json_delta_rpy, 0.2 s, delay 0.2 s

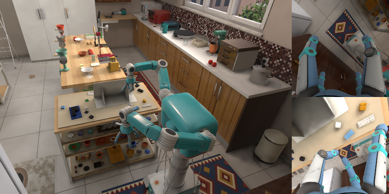R 263 -568 248, 1 -2 -100, -25 97 -2, 16, tips 0 -15 123, 95 0 110, 0 15 123, -92 0 112. L 483 33 268, 0 1 -100, 0 -100 -1, 126, tips 0 73 123, 73 0 123, 0 -73 123, -73 0 123. Base. Camera 735 890 1202, -33 -76 -56, -93 37 4

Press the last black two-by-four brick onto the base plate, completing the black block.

{"right": {"position": {"x": -21.8, "y": -33.5, "z": 23.2}, "rotation": {"roll": 0.1, "pitch": 0.0, "yaw": 0.3}}}
